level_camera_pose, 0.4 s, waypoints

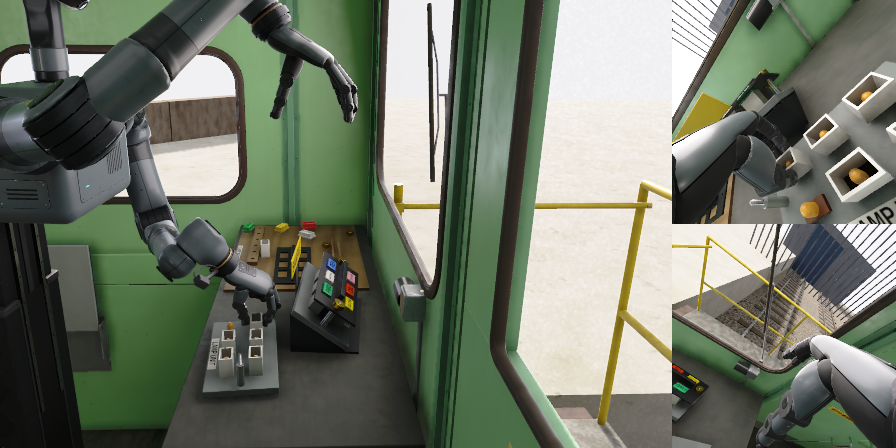R -37 121 947, 0 100 0, 100 0 -6, 96, tips 17 -13 122, 29 106 123, 6 107 125, -18 107 121. L -165 582 1113, -3 98 20, -99 0 -14, 21, tips 17 -27 124, 25 -64 125, 6 -65 125, -14 -42 56. Base. Camera 639, 0 31 95, 100 -1 0
R491530487500600500600500494096t500500500i500500500m500500500r500500500 L459646528497598520401500486021t500500500i500500500m500500500r500500500 B500500500

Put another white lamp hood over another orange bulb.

L459646528497598520401500486023t500502500i500498500m500498500
